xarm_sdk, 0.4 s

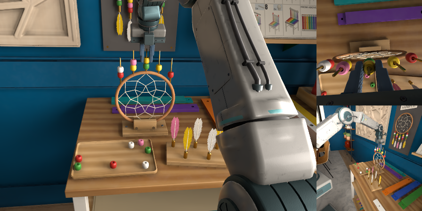R 717 -232 302, 23 -12 -97, -45 -89 1, 19. Base. Camera -22 242 590, 71 -52 -48, -56 -82 5
arm.set_servo_cartesian([717.1, -231.7, 301.8, 179.5, -14.9, -26.4])
arm.set_gripper_position(150)
base.move(0.0, 0.0, 0.0)

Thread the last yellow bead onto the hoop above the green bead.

arm.set_servo_cartesian([716.0, -231.0, 301.3, 179.6, -15.0, -26.4])
arm.set_gripper_position(235)
base.move(-0.1, 0.1, 0.0)
